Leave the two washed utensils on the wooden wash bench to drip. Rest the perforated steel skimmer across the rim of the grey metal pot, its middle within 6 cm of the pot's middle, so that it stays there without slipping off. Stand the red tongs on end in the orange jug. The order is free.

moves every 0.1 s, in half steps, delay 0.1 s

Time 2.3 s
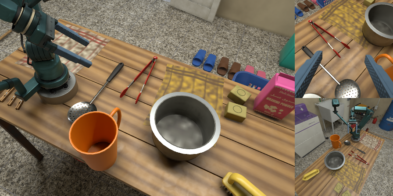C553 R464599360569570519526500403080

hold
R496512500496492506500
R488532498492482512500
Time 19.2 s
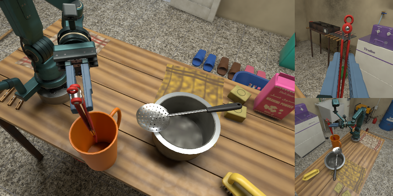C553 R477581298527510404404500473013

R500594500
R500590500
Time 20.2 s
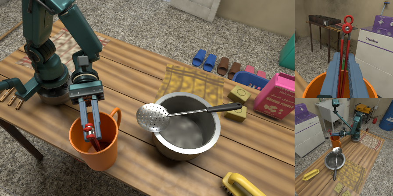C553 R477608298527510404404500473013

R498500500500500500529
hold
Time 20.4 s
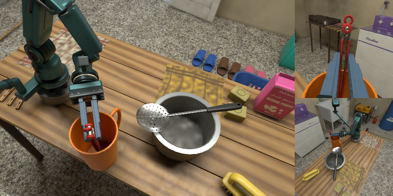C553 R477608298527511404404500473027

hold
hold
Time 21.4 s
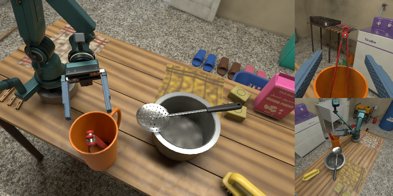C553 R472599314527510404404500473080

R483472556
R489482536
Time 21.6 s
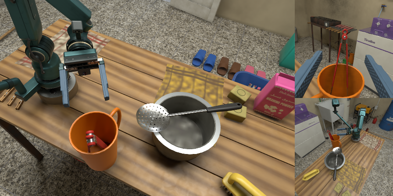C553 R471596319527511404404500473080

hold
hold
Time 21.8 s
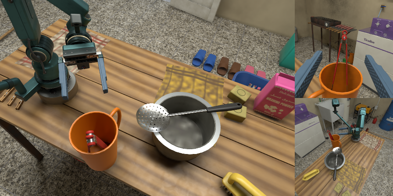C553 R470595321527511404404500473080

hold
hold
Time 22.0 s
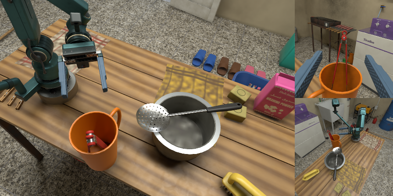C553 R470595321527511404404500473080

hold
hold
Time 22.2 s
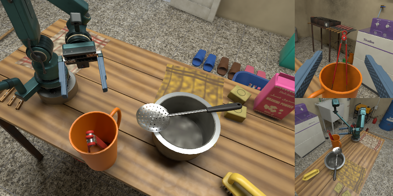C553 R470595321527510404404500473080

hold
hold
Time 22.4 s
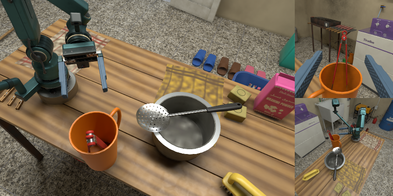C553 R470595321527510404404500473080

hold
hold
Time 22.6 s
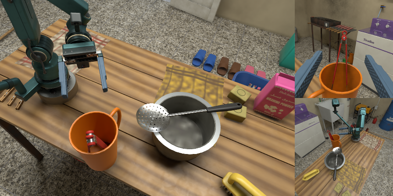C553 R470595321527510404404500473080

done
